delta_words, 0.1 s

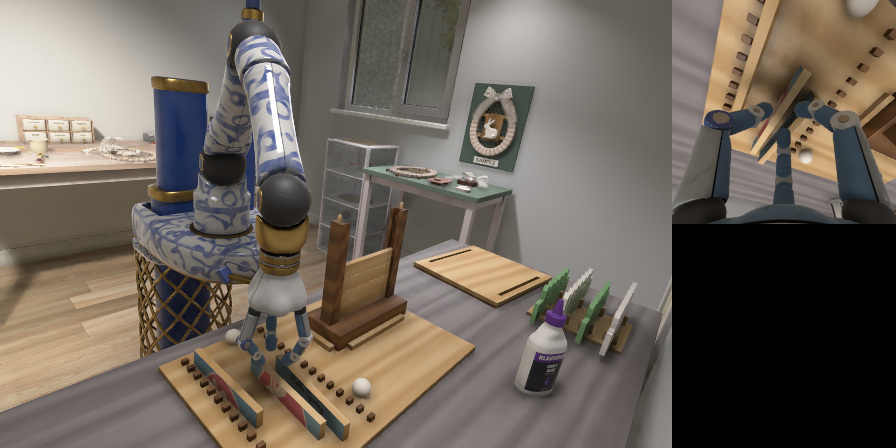R -58 394 515, 0 100 0, 72 0 69, 31, tips 0 -23 147, 20 11 147, -20 11 147. Base. Camera 1277, 3 31 95, 99 -11 0

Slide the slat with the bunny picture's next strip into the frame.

R right 3 down 2 near 2 open 1t500500501i500500500m500500500 B500500500
